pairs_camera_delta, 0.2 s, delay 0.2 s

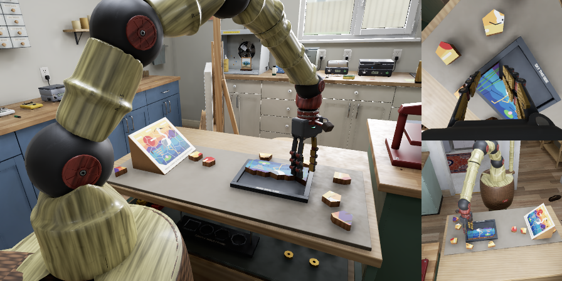R 318 94 899, 6 94 32, -88 21 -43, 58. Base. Camera 1359, -3 -92 -38

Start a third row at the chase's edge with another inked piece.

position x=+19 y=+28 z=-82 rotation rx=+1.1 ry=-3.7 rz=-0.6 grip=-1 | base forward=+0 left=+0 turn_left=+0.0
